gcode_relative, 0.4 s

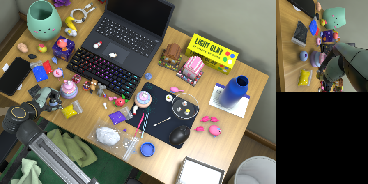R 777 -357 71, -56 -36 -75, 55 -84 0, 0, tips 15 36 124, 16 54 125, 6 44 73, -10 40 64. Camera 362 15 1470, 12 -37 -92, -88 -47 8

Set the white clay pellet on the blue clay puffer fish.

G91 G1 X26.3 Y-2.5 Z-15.4 A-0.6 B0.5 C10.3 S0.0
